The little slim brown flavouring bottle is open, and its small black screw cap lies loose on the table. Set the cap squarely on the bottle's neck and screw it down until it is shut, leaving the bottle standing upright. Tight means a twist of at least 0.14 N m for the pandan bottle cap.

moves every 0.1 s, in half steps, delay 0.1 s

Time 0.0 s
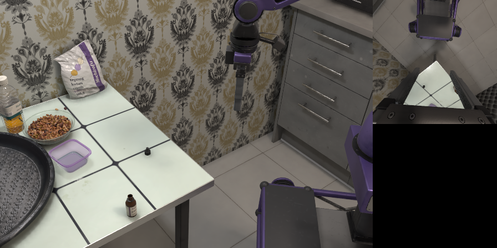C536 R535647479501600500484500401080e614550468

hold
R492502503500492500500
R479504508500480500500
R462510515500466500500
R447514522500452500500
R433520529500436500500
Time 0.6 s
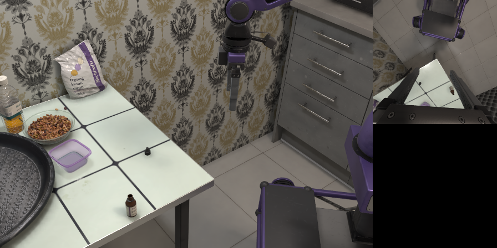C536 R529648481501600500503500400080e610551469

R422526533501426502460
R417532534501420502460
R419534533501420502460
R419538533499418503460
R421542532499418503470
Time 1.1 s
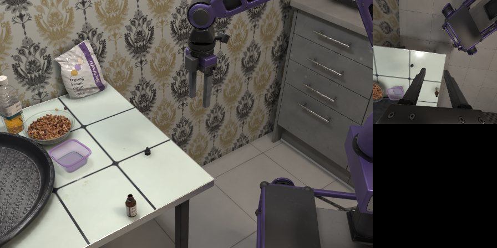C536 R508656490501600501567500425040e590560475

R423548532501418502500
R427550530501420502500
R428556529501418502500
R433560529501418502500
R436566526499420503500
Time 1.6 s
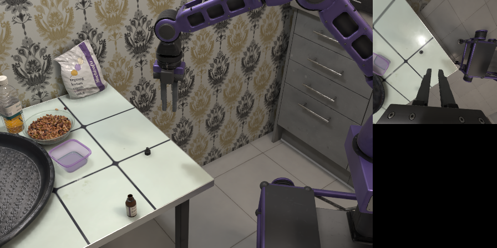C536 R488670498500600500600500493018e571576485

R441570523499420503500
R449570521501424502500
R459564517501432502500
R470554512501444502500
R481544507501456502500
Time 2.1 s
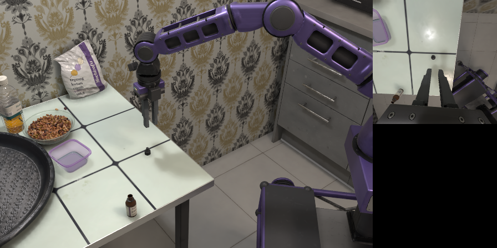C536 R474688504500600500582500558018e558597494

R489532505501470502500
R492522503500482500500
R494510502500490500500
R497506499500494500500
hold
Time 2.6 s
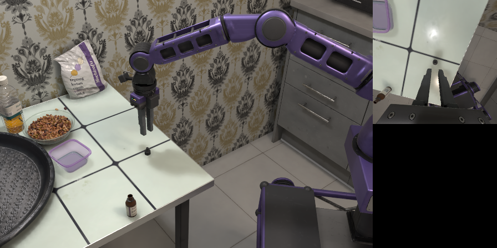C536 R471694505500600500567500574018e554605495

hold
hold
R501514502
R501530502
R502550503
R501562502
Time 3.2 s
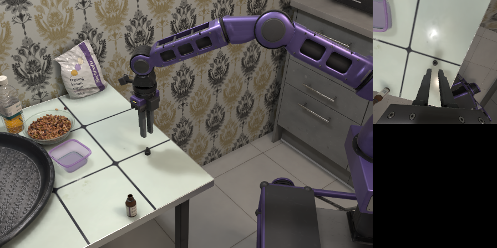C536 R471698505500600500567500574018e554606495

R501564502
R500552500
R500536500
R499524498
R500512500
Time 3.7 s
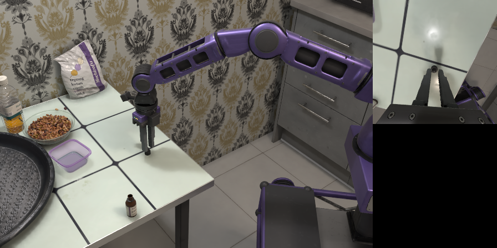C536 R472712506500600500567500574018e551614496

R500506500
hold
hold
R499504498
R497506499
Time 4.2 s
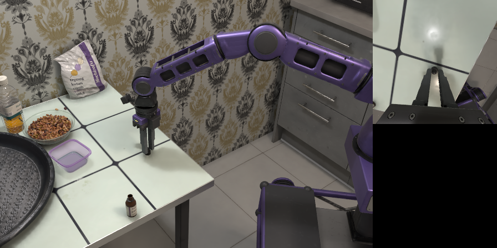C536 R471713505500600500567500574018e551614496

hold
hold
R500508500500500500483
hold
hold
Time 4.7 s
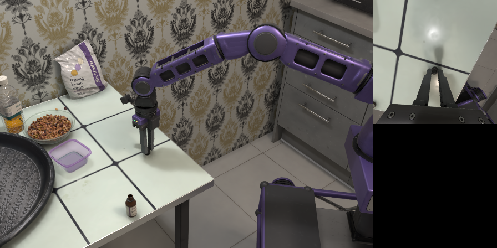C536 R471713505500600500567500574015e551615496

R500508500
R500506500
R499494498
R500478496
R499456484
R498444471
R495446448
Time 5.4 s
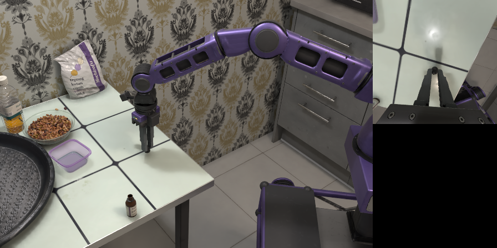C536 R471709504500600500567500574015e552612495

R492450432
R492460420
R493468414
R492476413
R492480413
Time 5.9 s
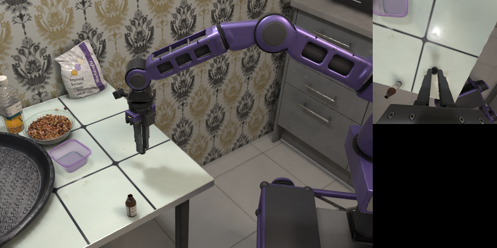C536 R469696486500600500567500574015e552604486

R492484413
R492484413
R491486411
R491490411
R492496417
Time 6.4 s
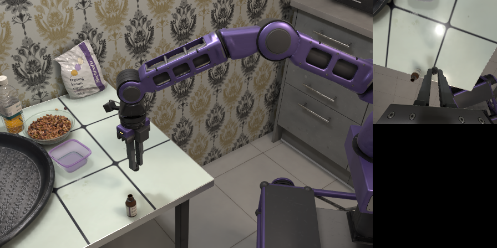C536 R467692462500600500567500574015e550603474

R494498431
R494500447498500501500
R496504460
R498508475
R499510487
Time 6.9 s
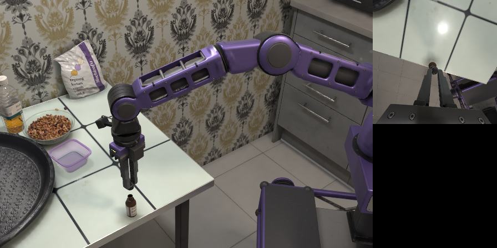C536 R465691445500600500567500574015e548607464

R500506496
hold
R500502500
hold
hold
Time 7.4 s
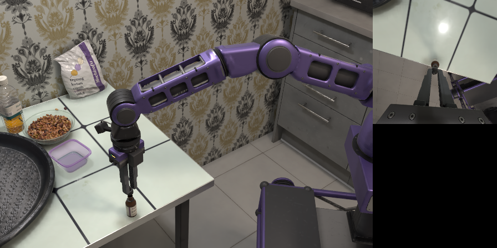C536 R465693443500600500567501574015e548608463

hold
R501504502495500503500
R501506502489500509500
R502506503488500510500
R501508502488500508500
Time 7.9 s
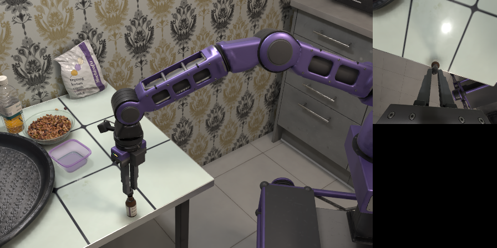C536 R465694443495600495567507574015e549606466

R501506502492500505500
R500502500495500503500
R500500500
hold
hold
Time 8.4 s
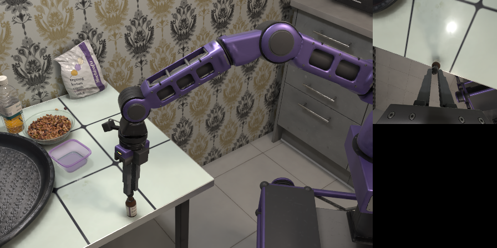C536 R465695443492599490566513574015e550602470

hold
R500502500
R500506500
R500508500
R500510500
R502510499
R502508499
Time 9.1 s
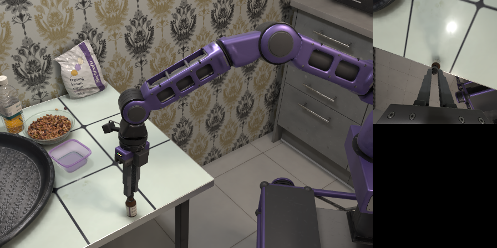C536 R465697443492599490566513574015e550603470

R500504500
hold
R500502500
hold
hold
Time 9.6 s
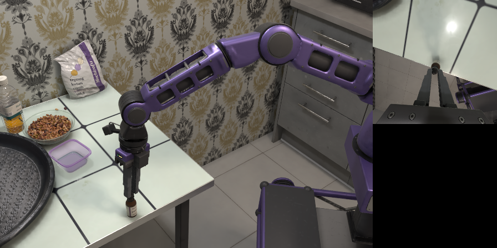C536 R465698443492599490566513574015e549604470

hold
R500500500500500500510
R500500500500500500505
hold
hold
hold
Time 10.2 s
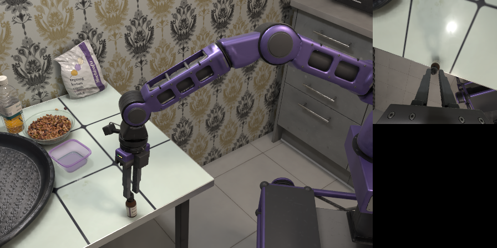C536 R465698443492599490566513574020e549603470

R500496500505500497500
R497494499508500495500
R497496499511500491500
R498498501512500490500
R499500498510500494500
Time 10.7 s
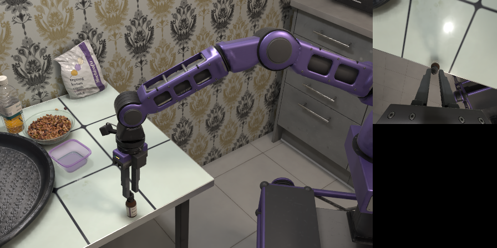C536 R465697443496600495567507574020e548606467

R499500498507500496500
hold
hold
hold
R499500498500500500496
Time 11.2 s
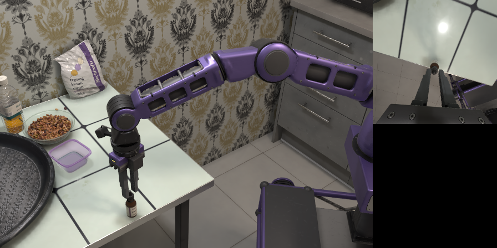C536 R465696443500600500567500574020e547610463

hold
R499502498
R500504500500500500485
hold
hold
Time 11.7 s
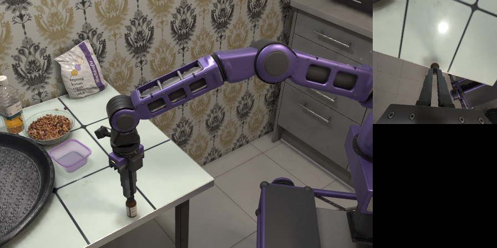C536 R464697443500600500567500574010e547611463

hold
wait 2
R500506500498508501500
R502512499498520501500
R502516499500538500500
R504522500501556497500
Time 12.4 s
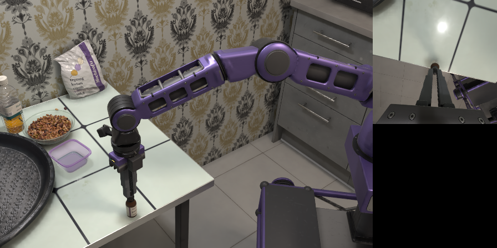C536 R464697443499600500574501567010e547610463

R504528500499570498500
R506534498499584498500
R506540498500592496500
R508546497500594496500
R508548497498594497500
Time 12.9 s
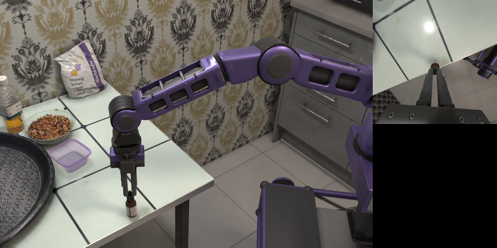C536 R464697443499600500600501501010e547609460

R508550497498594497500
R508552497498596494500
R508552497498596494500
R508552497498596494500
R508552497498594494500
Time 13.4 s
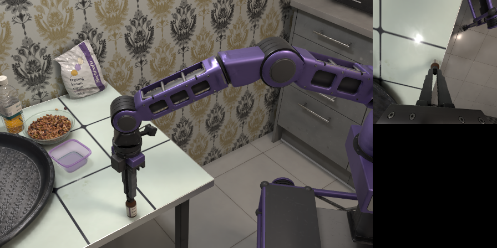C536 R464697443498600500565502424010e548608456

R508552497498594494500
R508554497498594494500
R508552497497594495500
R508552497497594495500
R506552498497596495500
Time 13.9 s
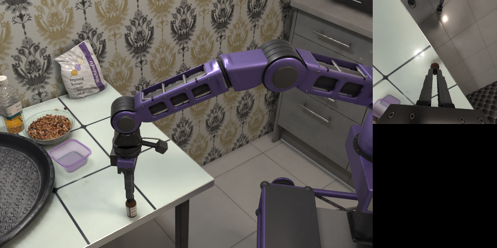C536 R464697443497600500485500401010e549608452

R506552498497596495500
R506552498497594495500
R507554500497594495500
R507554500497596495500
R507554500497598495500
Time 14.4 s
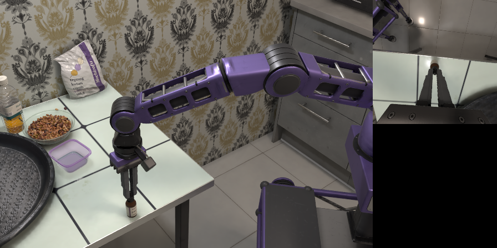C536 R464697442497600500415498448010e549609448

R507554500498594494500
R507554500498578494500
R507556500498560494500
R507554500500540496500
R507554500500524496500
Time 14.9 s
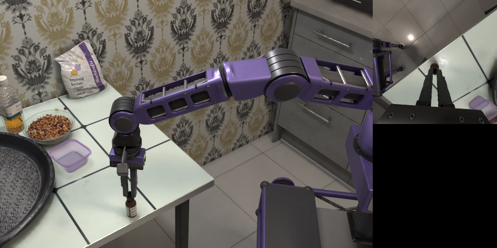C536 R464697442498600500401498515010e549610445

hold
hold
R507554500500504496500
R510558501500510496500
R510560501498518494500
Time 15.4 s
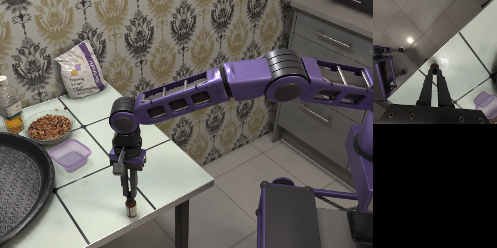C536 R464697442497600500403497523010e550610444

R510562501500524493500
R510564501500530493500
R510564501500532493500
R510564501500532493500
R512564500498532494500
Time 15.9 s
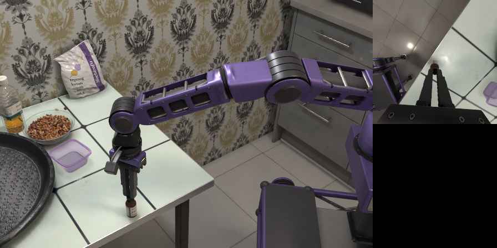C536 R464697442498600500411498545010e550611444

R512564500498532494500
R513564501500524493500
R513564501500516493500
R513564501500514493500
R513564501500514493500
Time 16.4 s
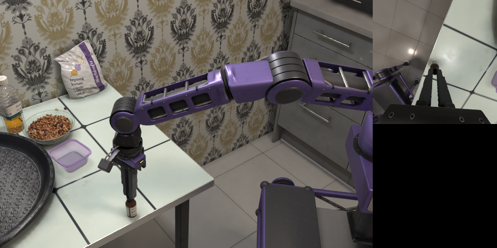C536 R464697442497600500421497562010e550610442

R513564501500514493500
R513564501499512491500
R513564501499512491500
R513564501500514493500
R512564500500514493500
